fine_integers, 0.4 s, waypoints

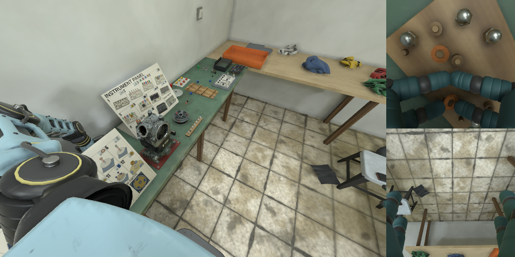R 419 -339 1138, 34 0 -94, 0 100 0, 112, tips 19 -66 131, 19 66 131, -19 66 131, -19 -66 131. L 197 679 785, 6 -3 -100, -49 -87 0, 0, tips 19 6 108, 19 -7 108, -19 -13 108, -19 12 108. Base. Head 31 49. Camera 119 42 1466, 56 34 -75, 52 -85 0
41921,-33909,113761,16,27968,26,11170,1858,-6602,13109,1857,6598,13110,-1857,6597,13110,-1857,-6599,13110,19741,67918,78483,30250,-7917,984,0,1856,589,10801,1857,-692,10776,-1857,-1343,10764,-1857,1176,10838,0,0,0,5483,8502

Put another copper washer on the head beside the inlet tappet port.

41870,-34007,113748,22,27964,57,11170,1858,-6584,13116,1857,6567,13122,-1857,6567,13122,-1857,-6568,13122,20282,67369,81838,30257,-7917,825,0,1857,489,10761,1857,-592,10777,-1857,-1228,10751,-1857,1077,10742,30,16,1,5413,8504
